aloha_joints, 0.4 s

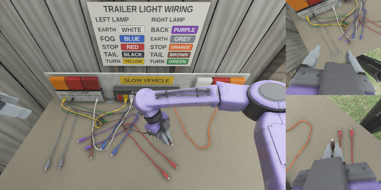R joints 102 20 72 105 -19 -131 -105, 357 -98 107, -32 -44 -84, -80 59 0, 11. L joints 151 102 68 122 -26 -134 45, 376 404 303, 32 -20 -93, -54 -84 0, 80. Torso joints 744. Base. Head 0 46. Camera 130 1 620, 69 1 -72, 1 -100 0
[2.638, 1.779, 1.184, 2.122, -0.446, -2.347, 0.778, 0.85, 1.785, 0.353, 1.255, 1.824, -0.339, -2.280, -1.833, 0.12, 0.744, 0.000, 0.000, 0.000, 0.008, 0.809]

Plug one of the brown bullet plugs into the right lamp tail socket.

[2.637, 1.780, 1.183, 2.123, -0.448, -2.345, 0.777, 0.85, 2.158, 0.239, 1.059, 1.504, 0.493, -2.382, -1.437, 0.00, 0.745, 0.000, 0.000, 0.000, 0.008, 0.809]
